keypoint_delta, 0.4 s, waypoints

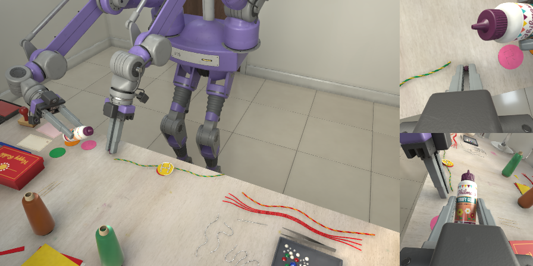R -335 525 677, 76 35 -54, -49 -23 -84, 34. L -246 581 675, -25 90 -35, -82 0 57, 8. Camera 598, 1 61 79, 100 -1 0

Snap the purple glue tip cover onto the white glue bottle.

R500500500495497492505502508 L508477498500499497487500506
